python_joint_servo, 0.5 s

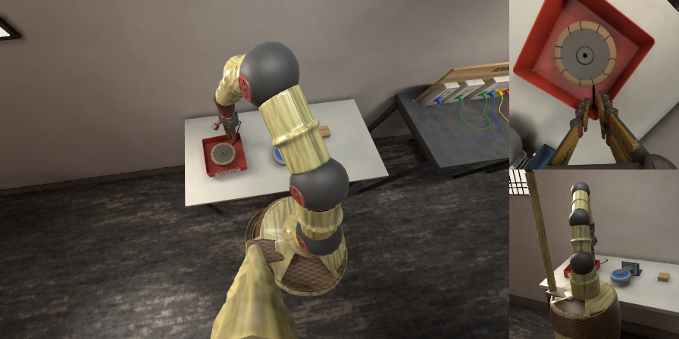R joints -30 29 22 91 1 37 72, 550 300 911, 0 1 -100, 68 73 0, 15. Torso joints 260. Camera 34 194 1725, 36 -1 -93, -3 -100 0
arm.servo_j([-0.520, 0.505, 0.390, 1.592, 0.010, 0.647, 1.262])
arm.gripper.move(0.015)
torso.move(0.260)

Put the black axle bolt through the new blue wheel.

arm.servo_j([-0.527, 0.535, 0.407, 1.582, -0.011, 0.609, 1.294])
